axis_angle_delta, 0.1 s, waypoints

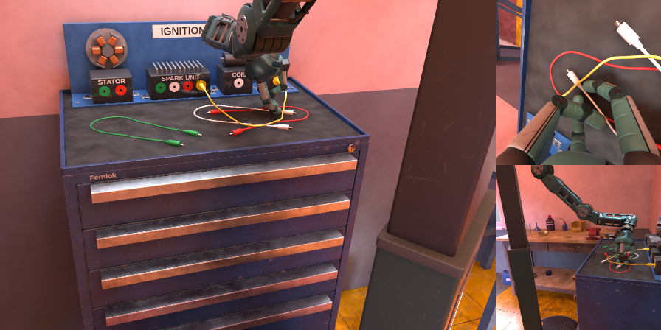R 372 -377 983, -32 -28 -91, 69 59 -42, 27, tips 0 30 107, 15 9 152, -15 9 153. Base. Camera -199 643 1418, 48 -74 -47, -83 -56 5

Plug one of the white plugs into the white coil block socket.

position: 0.0 0.0 -0.7; rotation: -0.62 0.15 0.77 0.6; gripper: 2.7; thumb: 0.0 0.0 0.0; index: 0.0 0.0 0.0; middle: 0.0 0.0 0.0
base: 0.0 0.0 0.0
